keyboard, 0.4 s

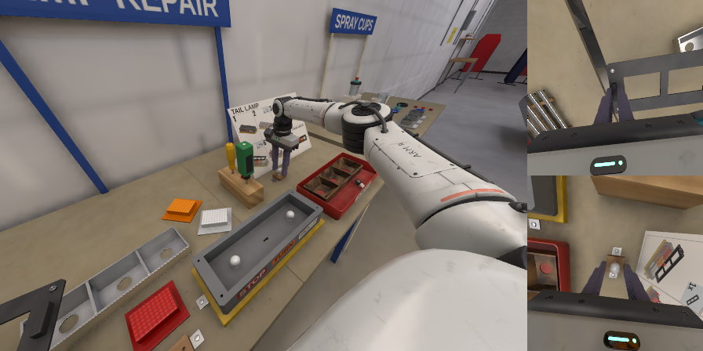R 68 433 609, 0 100 0, -68 0 73, 42. L -607 309 -104, 0 100 0, 85 0 53, 11. Base. Camera 473, 0 61 80, 100 0 0

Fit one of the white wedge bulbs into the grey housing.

R> f1 x28 L> x11
